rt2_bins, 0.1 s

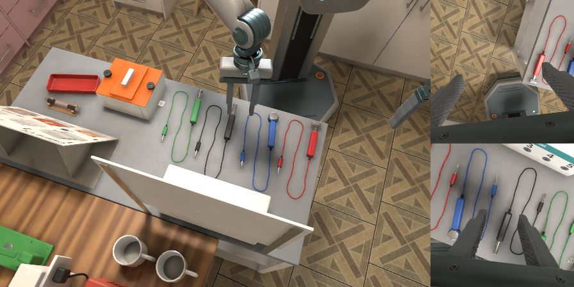R 545 -404 224, 22 -5 -98, -14 -99 2, 52. L 689 3 356, 0 0 -100, 0 -100 0, 128. Base. Camera 999 -512 995, -42 3 -91, 9 100 -1

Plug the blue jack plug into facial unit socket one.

0 136 129 110 126 122 124 183 128 128 128 128 128 128 0 128 128 128
